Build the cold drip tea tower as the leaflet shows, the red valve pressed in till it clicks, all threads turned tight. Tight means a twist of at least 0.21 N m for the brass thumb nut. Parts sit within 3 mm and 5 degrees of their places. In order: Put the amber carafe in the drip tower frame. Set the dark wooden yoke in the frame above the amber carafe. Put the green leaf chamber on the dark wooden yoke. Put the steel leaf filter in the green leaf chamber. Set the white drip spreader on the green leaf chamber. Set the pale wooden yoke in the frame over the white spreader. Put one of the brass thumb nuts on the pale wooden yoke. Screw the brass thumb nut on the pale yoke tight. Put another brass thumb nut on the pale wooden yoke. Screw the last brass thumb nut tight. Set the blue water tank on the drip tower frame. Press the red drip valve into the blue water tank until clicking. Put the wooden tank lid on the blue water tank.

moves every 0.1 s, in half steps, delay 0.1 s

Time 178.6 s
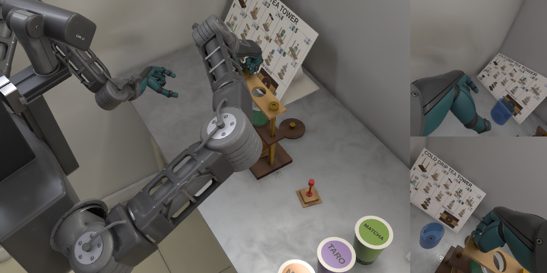C551 R511733494500600500587500549000t530553615i523558623m504559624r490543556e499679390 L456754506581557511513501401047t515496624i516411626m506456574r490460566e361672509

Rt491513493i497484494m501482492
Rt491514492i497483494m502482491
R498502496500500500500t491515492m502482491
R498502496i497483493m501481491
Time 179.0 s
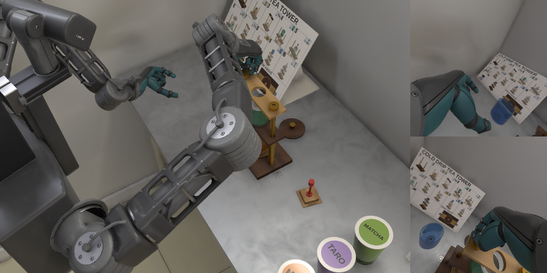C551 R512733494500600500588500548000t530552617i524557624m506559625r490543556e499679390 L456754506581557511513501401047t515496624i516411626m506456574r490460566e361672509

Rt491517491i496483493m498480491
Rt491517490i496482492
Rt491518490m500483491
Rt493515492i496483493m500485491
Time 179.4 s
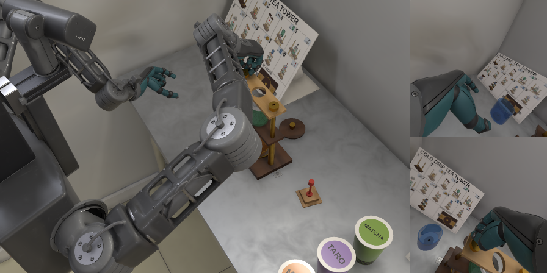C551 R513733494501600501588499547000t530553617i525557625m505554625r490543556e499679390 L456754506581557511513500401047t515496624i516411626m506456574r490460566e361672509

Rt491500499i497494497m500497496r500499503
Rt487477505i500509500m501512500r500499506
Rt489465506i501517501m502518501r500497509
Rt488460508i501516502m501520502
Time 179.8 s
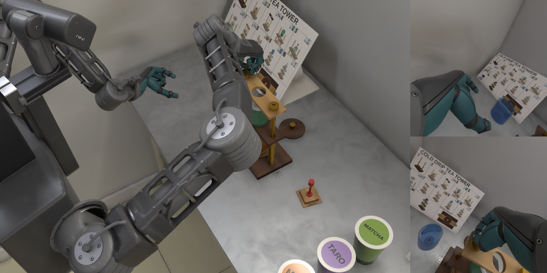C551 R512732494501600501588499547000t527551616i524562625m504560623r490542560e499679390 L456754506581557511513500401047t515496624i516411626m506456574r490460566e361672509

Rt485460507i499510501m502512501r500499504
Rt484462504m502504500r500500502
Rt486467502m501500500
Rt488472501
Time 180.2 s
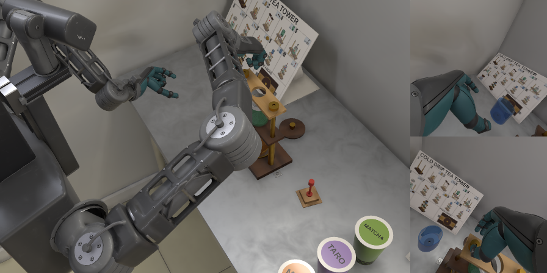C551 R512733494500600500588500547052t510508623i523575626m507575625r490540566e499679390 L456754506581557511513500401047t515496624i516411626m506456574r490460566e361672509

Rt502505501i500499499
Rt507516501
Rt507517501
hold
